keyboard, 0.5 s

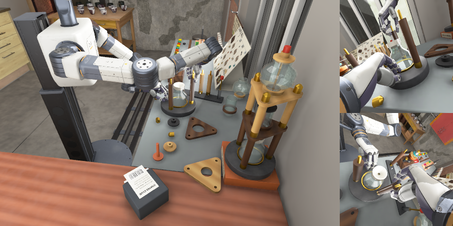R 120 522 973, 0 100 0, -45 0 89, 26, tips 15 27 124, 24 67 125, 6 67 125, -10 40 66, -21 40 59. L -31 663 990, 61 77 -17, -79 58 -20, 3, tips 15 -38 123, 24 -56 126, 6 -56 125, -10 -40 66, -22 -39 60. Base. Camera 710, 0 61 79, 100 0 0

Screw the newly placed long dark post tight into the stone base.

R> s1 q18 x6 thumb 0 -2 0 index 0 -6 0 middle 0 0 -1 L> z17
